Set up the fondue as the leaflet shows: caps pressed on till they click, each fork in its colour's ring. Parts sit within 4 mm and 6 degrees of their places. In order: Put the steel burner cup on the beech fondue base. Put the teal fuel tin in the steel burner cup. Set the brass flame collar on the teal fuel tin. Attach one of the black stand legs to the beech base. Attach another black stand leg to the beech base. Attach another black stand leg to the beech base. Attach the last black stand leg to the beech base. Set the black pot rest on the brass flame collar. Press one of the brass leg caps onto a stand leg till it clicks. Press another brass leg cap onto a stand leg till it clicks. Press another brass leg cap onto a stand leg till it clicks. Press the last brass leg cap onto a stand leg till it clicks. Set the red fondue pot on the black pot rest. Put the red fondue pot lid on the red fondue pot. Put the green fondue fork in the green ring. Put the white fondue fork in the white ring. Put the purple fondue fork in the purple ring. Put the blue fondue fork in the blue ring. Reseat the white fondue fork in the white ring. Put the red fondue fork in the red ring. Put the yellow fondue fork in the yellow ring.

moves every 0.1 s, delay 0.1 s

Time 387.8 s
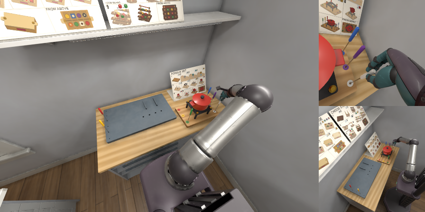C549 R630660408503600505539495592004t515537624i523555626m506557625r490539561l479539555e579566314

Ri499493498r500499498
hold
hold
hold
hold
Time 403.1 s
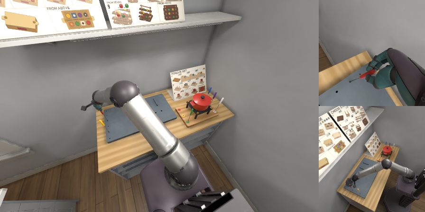C549 R384661380496600503422495562005t516536624i524557625m506555625r490540563l479539557e470564318

Rt500507498m500496499l501501498
Rt499506499i499495499m500498500r500500497l501501498
Rt499506498r500500497l500500498
Rl500500498
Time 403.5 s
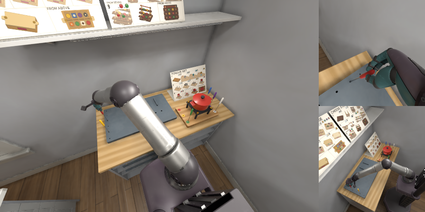C549 R384661380496600503422495562004t516536624i524557625m506554625r491540560l479540554e470564318

Rr499501498l500500498
Rt500507498r499498500
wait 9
R502491499
R502483499
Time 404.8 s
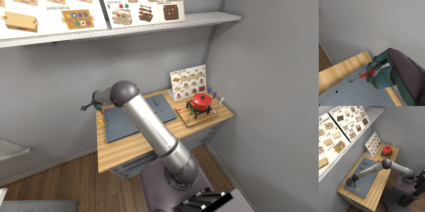C549 R384661380496600503422495562004t515536624i524556626m506554625r490538558l479540552e470564318

R502475499
R505472500
R516474502500503500500
R530476505500506500500
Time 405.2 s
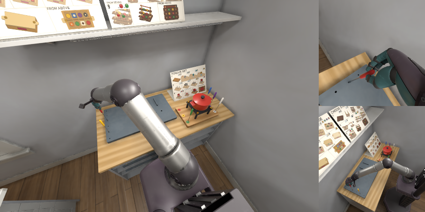C549 R385655380496600503422495562004t515536624i524556626m506554625r490538558l479540552e472561316

R547481509500510500500
R561484511500513500500
R570488513500515500500
R574491513500515500500
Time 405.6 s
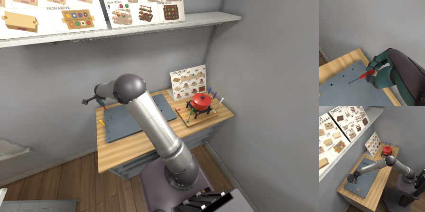C549 R396648382496600504428494569004t515536624i524556626m506554625r490538558l479540552e478554313

R575493513500516500500
R575494514501516500500
R575495513500516499500
R575496513500516499500
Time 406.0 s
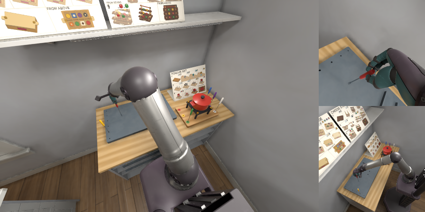C549 R419646387496600505441494580004t515536624i524556626m506554625r490538558l479540552e487546308

R576496513500516500500
R575497514500516500500
R576497514500516500500
R575498513500516500500
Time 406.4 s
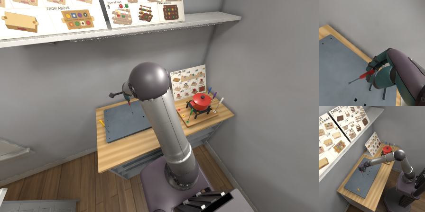C549 R440645391497600505453494588004t515536624i524556626m506554625r490538558l479540552e494541304

R576498513500516500500
R575499513500516499500
R575499514501516499500
R575499514501516500500
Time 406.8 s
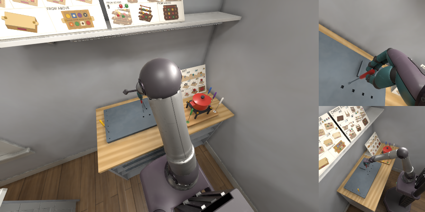C549 R466645396498600506472494596004t515536624i524556626m506554625r490538558l479540552e501538303

R575499513500516500500
R575500513500516500500
R575501513500516500500
R575501513500516500500
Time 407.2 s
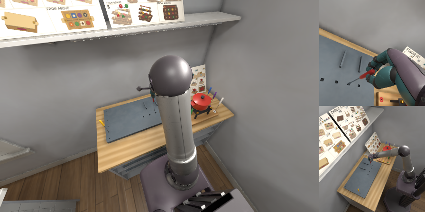C549 R490644401499600506489494599004t515536624i524556626m506554625r490538558l479540552e506537304

R575501514500516500500
R575502514501516499500
R575504513501516499500
R575505513501516499500
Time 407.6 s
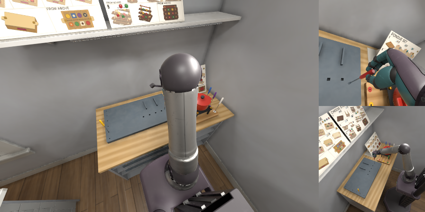C549 R513645405500600506507494600004t515536624i524556626m506554625r490538558l479540552e512538307

R572507513500516500500
R567509512500515500500
R555514509500512500500
R541517506500509500500
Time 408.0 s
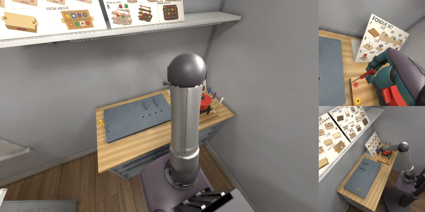C549 R536647410502600506524493597004t515536624i524556626m506554625r490538558l479540552e517540313

R524513503
R512508501
hold
hold
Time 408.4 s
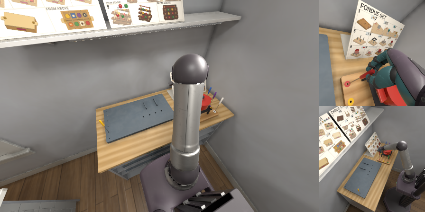C549 R546652411502600506532494595004t515536624i524556626m506554625r490538558l479540552e521543318

hold
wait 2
R500500498
R499500498
hold
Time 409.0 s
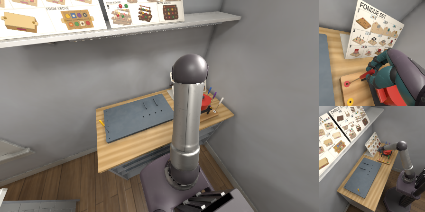C549 R547652412502600506532493595004t515536624i524556626m506554625r490538558l479540552e521543319

hold
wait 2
R499501500
R499503500
R499505500
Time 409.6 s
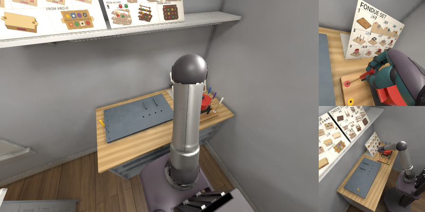C549 R546652411502600506532493595004t515536624i524556626m506554625r490538558l479540552e520543319

R499506500
R500505499501500500500
R500505499
R501505498
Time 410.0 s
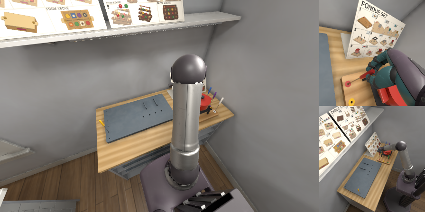C549 R546654412502600506532493595004t515536624i524556626m506554625r490538558l479540552e520544320

R501506498
R501506499501500500500
R501506499502500500500
R501506498
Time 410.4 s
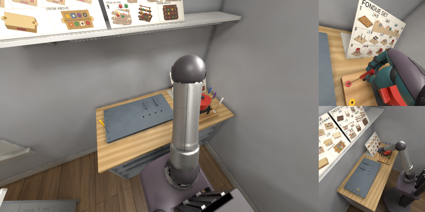C549 R546656412502600507532493595004t515536624i524556626m506554625r490538558l479540552e521545321

R501506498502500500500
R501506498502500500500
R501506499
R501505499
